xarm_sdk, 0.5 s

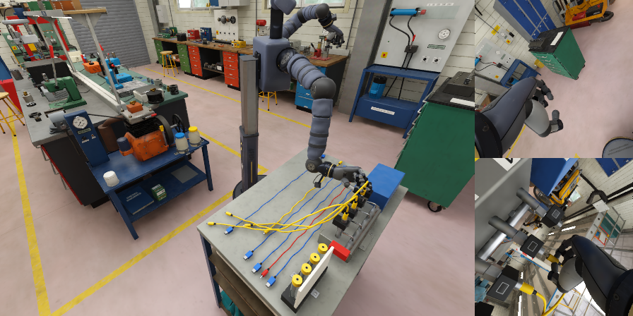R 136 -847 206, 4 -100 3, 100 4 1, 0, tips 17 40 104, 18 61 107, 6 45 63, -10 43 56, -22 42 51. L 410 -22 546, 0 0 -100, -100 0 0, 13, tips 17 -27 106, 17 -67 107, 6 -43 74, -10 -40 66, -21 -39 60. Base. Camera -421 -1331 807, 13 80 -59, 98 -19 -4
right.set_servo_cartesian([136.3, -846.8, 205.8, 18.6, 88.4, -69.0])
right.set_gripper_position(0)
right.move_thumb(17.4, 39.8, 103.7)
right.move_index(18.1, 60.7, 107.3)
right.move_middle(6.2, 44.7, 62.7)
right.move_ring(-10.3, 42.7, 55.9)
right.move_little(-22.0, 41.9, 51.3)
left.set_servo_cartesian([410.5, -22.0, 545.7, 180.0, 0.0, -89.9])
left.set_gripper_position(116)
left.move_thumb(17.4, -27.0, 106.3)
left.move_index(17.4, -66.9, 107.3)
left.move_middle(6.1, -43.3, 74.4)
left.move_ring(-9.9, -40.1, 66.2)
left.move_little(-20.9, -39.0, 59.9)
base.move(0.0, 0.0, 0.0)

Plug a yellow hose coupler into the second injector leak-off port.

right.set_servo_cartesian([134.9, -846.1, 196.5, 2.2, 88.2, -85.8])
right.set_gripper_position(1)
right.move_thumb(22.7, 64.9, 87.2)
right.move_index(27.0, 28.8, 79.0)
right.move_middle(6.2, 44.8, 63.3)
right.move_ring(-10.4, 43.0, 55.5)
right.move_little(-21.4, 41.4, 51.8)
left.set_servo_cartesian([410.8, -21.6, 545.6, 180.0, 0.0, -89.9])
left.set_gripper_position(117)
left.move_thumb(17.4, -26.8, 106.4)
left.move_index(17.3, -67.0, 107.3)
left.move_middle(6.0, -43.4, 74.5)
left.move_ring(-10.0, -40.1, 66.2)
left.move_little(-21.4, -39.0, 60.3)
